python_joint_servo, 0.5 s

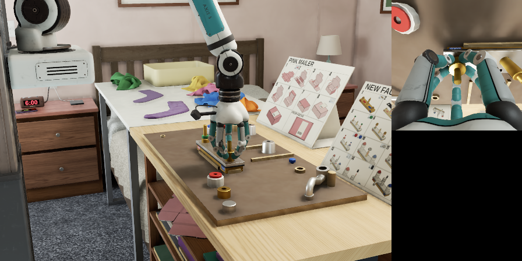R joints 21 47 109 0 23 -54, 512 -171 70, 0 0 -100, 84 54 0, 27, tips 0 -20 146, 20 -8 147, 13 18 146, -13 17 147, -19 -6 146. Torso joints 836. Base. Camera 5 -1262 457, 34 90 -26, 93 -36 -2
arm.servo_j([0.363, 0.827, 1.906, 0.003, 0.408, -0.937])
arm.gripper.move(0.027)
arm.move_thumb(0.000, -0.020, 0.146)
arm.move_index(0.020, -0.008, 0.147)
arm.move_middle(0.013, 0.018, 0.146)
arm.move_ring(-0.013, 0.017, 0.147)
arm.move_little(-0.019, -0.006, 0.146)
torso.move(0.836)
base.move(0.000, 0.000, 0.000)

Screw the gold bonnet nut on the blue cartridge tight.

arm.servo_j([0.363, 0.829, 1.903, 0.004, 0.411, 0.128])
arm.gripper.move(0.012)
arm.move_thumb(0.000, -0.010, 0.140)
arm.move_index(0.003, 0.000, 0.137)
arm.move_middle(0.004, 0.005, 0.139)
arm.move_ring(-0.003, 0.003, 0.138)
arm.move_little(-0.005, -0.001, 0.139)
